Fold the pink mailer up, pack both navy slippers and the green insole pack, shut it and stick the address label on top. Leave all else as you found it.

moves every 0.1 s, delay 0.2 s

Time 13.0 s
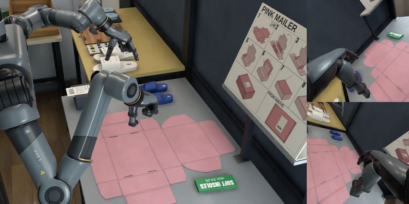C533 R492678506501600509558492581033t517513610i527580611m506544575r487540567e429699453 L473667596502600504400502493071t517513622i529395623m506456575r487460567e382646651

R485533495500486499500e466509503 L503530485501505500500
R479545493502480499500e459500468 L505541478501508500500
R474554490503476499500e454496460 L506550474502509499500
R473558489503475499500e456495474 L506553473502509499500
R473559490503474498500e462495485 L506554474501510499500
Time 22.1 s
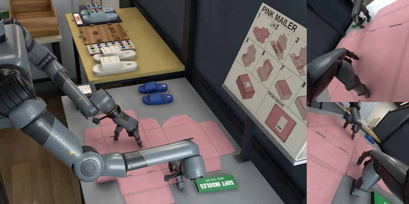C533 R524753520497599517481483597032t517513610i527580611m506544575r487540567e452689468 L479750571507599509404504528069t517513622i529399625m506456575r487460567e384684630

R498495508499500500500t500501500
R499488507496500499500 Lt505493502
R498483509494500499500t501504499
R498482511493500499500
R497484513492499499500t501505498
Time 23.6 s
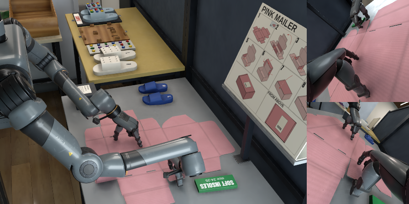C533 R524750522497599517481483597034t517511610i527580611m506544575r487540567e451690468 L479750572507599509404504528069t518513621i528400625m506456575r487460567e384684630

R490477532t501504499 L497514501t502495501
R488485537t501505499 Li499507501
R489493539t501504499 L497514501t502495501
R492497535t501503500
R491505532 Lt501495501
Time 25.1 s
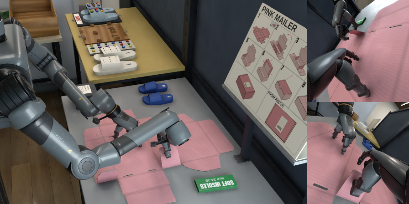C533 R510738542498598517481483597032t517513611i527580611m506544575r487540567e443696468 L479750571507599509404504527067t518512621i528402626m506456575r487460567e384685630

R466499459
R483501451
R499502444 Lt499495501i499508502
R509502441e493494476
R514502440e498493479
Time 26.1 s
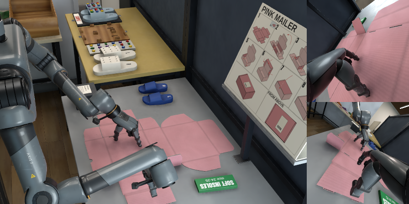C533 R501742490497598518481482596033t517512611i527580611m506544575r487540567e425695441 L479750571507599509404504527066t517512622i528402626m506456575r487460567e384685630

Lt499495501
hold
hold
hold
Lt498494501
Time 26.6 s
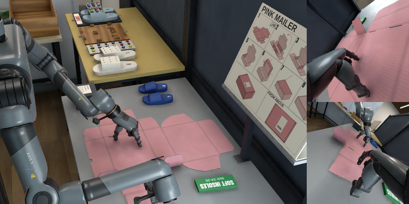C533 R501745488497598517481483597033t517512611i527580611m506544575r487540567e425695441 L479750571507599509404504527066t517512622i528402626m506456575r487460567e384685630

Li499504501
R502502501
hold
hold
Li500504500
Li500503500
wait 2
Li499505501
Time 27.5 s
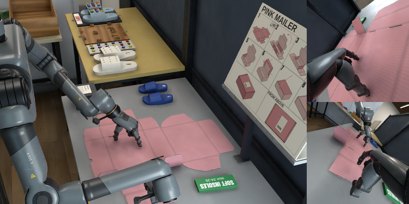C533 R501745488497598517481483597033t517512611i527580611m506544575r487540567e425695441 L479750571506599509404504526066t517511622i528401625m506456575r487460567e384685630

Li499506502
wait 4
Li500504500
hold
Li500503500
hold
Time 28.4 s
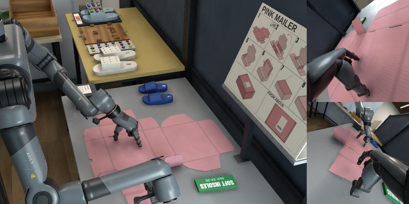C533 R501745488497598517481483597033t517512611i527580611m506544575r487540567e425695441 L479750571506599509404504527066t517511622i528401625m506456575r487460567e384685630

Li500505502
Li499506502
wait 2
Li500504500
hold
Li500503500
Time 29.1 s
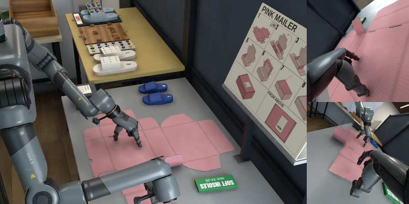C533 R501745488497598517481483597033t517512611i527580611m506544575r487540567e425695441 L479750571506599509404504527066t517511622i528402626m506456575r487460567e384685630

hold
Lt499496501i499505502
Li499506502
R503507502
R504518505500498501500
R504522506 Li499503500
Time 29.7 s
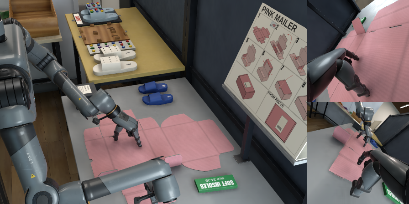C533 R501746488497598517481483597033t517512611i527580611m506544575r487540567e426695441 L479750571507599509404504527066t517512622i528402626m506456575r487460567e384685630

R503518505500499500500
R501512506 Li500502500
R498505511
R497503513 Li500503501
R498500509 Li500504501
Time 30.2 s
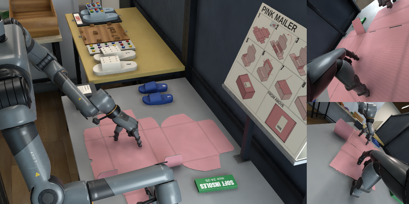C533 R502753490497598517479483596033t517513610i527580611m506544575r487540567e428696444 L479750571507599509404504527066t517511622i528401625m506456575r487460567e384685630

R499494508499500500500
R499486509495500499500t501503499 Lt500497500
R498481511492500498500 Li500504501
R497481514491500498500t501505498
R496482517490500498500t501506498
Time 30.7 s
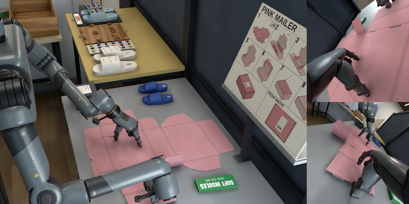C533 R501747493499600509479491597036t517509612i527580611m506544575r487540567e426696443 L479750571507599509404504527067t517512621i528402626m506456575r487460567e384685630

R495484520490500498500t501507497 Lt500496501
R494487523490499499500t501507497
R493490525490499499500t501507497
R498496511498500500500t501507497
R506505485511500504500e493501497
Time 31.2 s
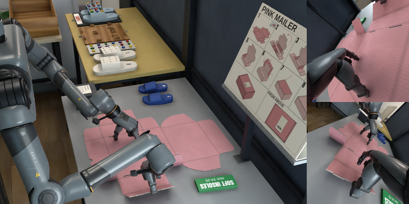C533 R499739499503600491478510597035t517511610i527580611m506544575r487540567e429695443 L479750571507599509404504527067t517512621i528402626m506456575r487460567e384685630

R512518468520500506500e492501496
R513530468522500506500t499500501e497501499 L498514503501500501500
R507532482519500505500t499497502 Li500504500
R501525502514500504500t499496502 L498514503
R496510517510501502500
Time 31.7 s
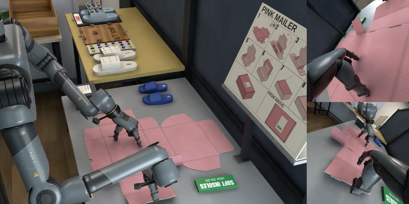C533 R502746490497599515478484596029t518516609i527580611m506544575r487540567e427696443 L479750571506599509404504527066t517512622i528402626m506456575r487460567e384685630

R493493525507501502500 Li500504501
R492479527507500502500 Lt501496501i500505502
R493471527508500502500 Li500506502
R492468529508500502500 Li499507502
R491469532506499502500
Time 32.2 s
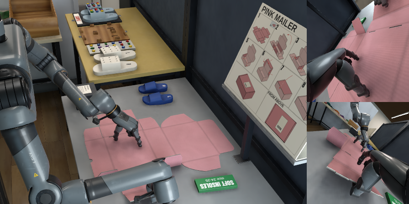C533 R498742502493594535480465591033t517512610i527580611m506544575r487540567e425698447 L479750571507599509404504527066t517512622i528402626m506456575r487460567e384685630

R490473535504499502500
R489478538 Li499505501
R488484544499500500500 Li499504500
R486492550497500500500t501506499
R485502553496500501500t502510498r500499499e499506521 L498514503i500503500
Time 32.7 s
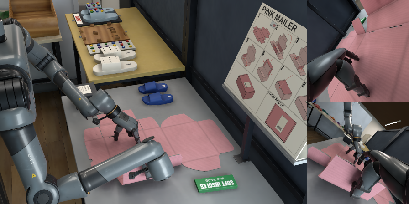C533 R492726519493593537479462590040t516505612i527580611m506544575r487542569e423700450 L479750571507599509404504527066t516512622i528402626m506456575r487460567e384685630

R487511551495501501500t502510497r500498498
R489512543494501499500 Lt502497500i499505501
R490514535493501498500t500502500 L498514503i499506502
R492515529495500499500t500500501 Lt502496501i499507502
R495514521498500500500t500498501
